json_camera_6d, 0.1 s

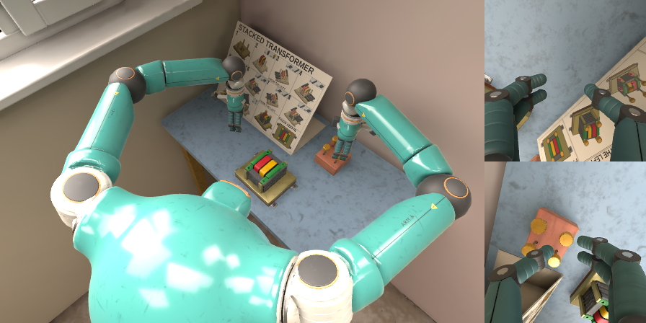R 304 -41 949, 6 54 84, -30 81 -50, 31, tips 0 -24 145, 12 23 147, -12 24 146. L -13 -144 1091, 5 55 84, 20 -83 53, 49, tips 0 34 146, 12 -32 147, -12 -32 147. Base. Camera 916, -6 -54 -84
{"right": {"position": [0.304, -0.041, 0.949], "rotation": [0.953, 0.222, -0.206, -0.298, 0.811, -0.504], "gripper": 0.031, "thumb": [0.000, -0.024, 0.145], "index": [0.012, 0.023, 0.147], "middle": [-0.012, 0.024, 0.146]}, "left": {"position": [-0.013, -0.144, 1.091], "rotation": [-0.979, -0.137, 0.150, 0.197, -0.827, 0.527], "gripper": 0.049, "thumb": [0.000, 0.034, 0.146], "index": [0.012, -0.032, 0.147], "middle": [-0.012, -0.032, 0.147]}, "base": [0.000, 0.000, 0.000]}

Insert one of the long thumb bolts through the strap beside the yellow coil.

{"right": {"position": [0.305, -0.040, 0.950], "rotation": [0.953, 0.222, -0.205, -0.298, 0.811, -0.504], "gripper": 0.031, "thumb": [0.000, -0.025, 0.145], "index": [0.012, 0.024, 0.147], "middle": [-0.012, 0.023, 0.147]}, "left": {"position": [-0.014, -0.144, 1.091], "rotation": [-0.978, -0.140, 0.152, 0.200, -0.829, 0.523], "gripper": 0.049, "thumb": [0.000, 0.034, 0.146], "index": [0.012, -0.032, 0.146], "middle": [-0.012, -0.033, 0.147]}, "base": [0.000, 0.000, 0.000]}
